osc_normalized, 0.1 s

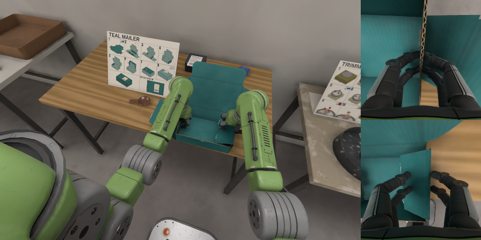R 591 -59 864, 29 8 -95, 5 -100 -7, 40, tips 18 -28 147, 18 28 147, -18 29 147, -18 -28 147. L 574 174 811, 7 1 -100, -5 100 1, 0, tips 18 6 147, 18 -8 147, -18 -7 146, -18 6 146. Base. Camera 102 23 1501, 57 19 -80, 31 -95 0

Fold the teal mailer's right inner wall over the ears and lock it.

[0.000, 0.000, 0.000, 0.000, 0.000, 0.000, 0.37, 0.000, 0.000, 0.000, 0.000, 0.000, 0.000, 0.000, 0.000, 0.000, 0.000, 0.000, 0.000, -0.001, -0.015, -0.018, 0.054, 0.004, 0.000, 1.00, 0.000, 0.000, 0.000, 0.000, 0.000, 0.000, 0.000, 0.000, 0.000, 0.000, 0.000, 0.000, 0.000, 0.000, 0.000]
